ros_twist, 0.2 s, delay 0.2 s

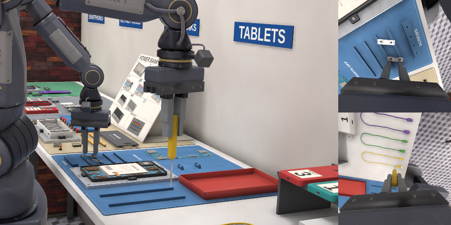R 348 -402 1075, 0 0 -100, -96 -27 0, 15. L 370 236 877, 0 0 -100, -86 51 0, 21. Base. Camera -86 -1355 1301, 40 90 -18, 92 -40 4

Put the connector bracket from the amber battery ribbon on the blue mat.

right_twist: {linear: {x: 0.000, y: 0.000, z: 0.000}, angular: {x: 0.00, y: 0.00, z: 0.00}}
right_gripper: {position: 0.000}
left_twist: {linear: {x: 0.011, y: -0.015, z: 0.003}, angular: {x: 0.00, y: 0.00, z: -1.04}}
left_gripper: {position: 0.021}
cmd_vel: {linear: {x: 0.000, y: 0.000}, angular: {z: 0.00}}
